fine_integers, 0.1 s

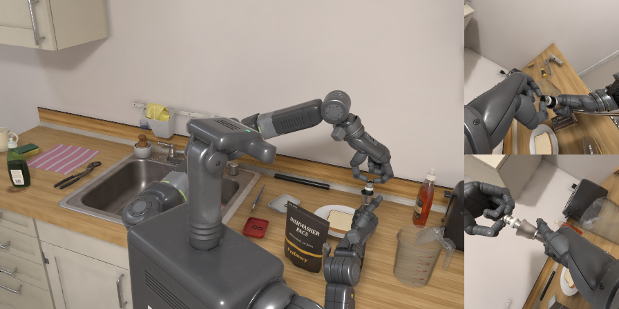R 517 -42 242, 55 79 27, 81 -58 7, 0, tips 64 96 78, 23 43 57, 5 42 52, -12 41 46, -28 39 50. L 498 -89 331, 6 -2 -100, -43 90 -4, 3, tips 17 -34 106, 18 -60 107, 6 -43 69, -10 -41 61, -21 -40 55. Base. Camera -418 -475 865, 64 62 -45, 70 -71 2
51741,-4223,24218,-13647,-7786,-18581,0,6395,9647,7843,2282,4275,5707,547,4247,5181,-1216,4146,4647,-2831,3878,4987,49754,-8866,33122,-6904,30129,-535,325,1720,-3365,10607,1814,-6041,10696,624,-4337,6881,-960,-4140,6101,-2141,-4010,5521,0,0,0

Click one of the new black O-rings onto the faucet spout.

51765,-4191,24293,-13763,-7821,-18482,0,6454,9544,7946,2287,4494,5585,522,4550,5220,-1207,4338,4575,-2870,4018,4928,49487,-8914,32907,-6894,30132,-516,196,1735,-3402,10612,1805,-5927,10686,618,-4338,6871,-967,-4105,6148,-2088,-4023,5595,5,-5,-5
